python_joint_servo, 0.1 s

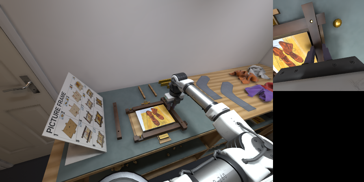R joints 92 91 -88 96 -90 92 3, 620 -381 906, 0 -2 -100, 0 -100 2, 25. Torso joints 625. Base. Camera 251 -25 1427, 74 -23 -64, -30 -96 0
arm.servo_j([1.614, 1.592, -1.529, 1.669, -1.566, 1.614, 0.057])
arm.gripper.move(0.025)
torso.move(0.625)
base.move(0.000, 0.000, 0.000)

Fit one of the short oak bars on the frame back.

arm.servo_j([1.623, 1.588, -1.530, 1.681, -1.572, 1.605, 0.059])
arm.gripper.move(0.000)
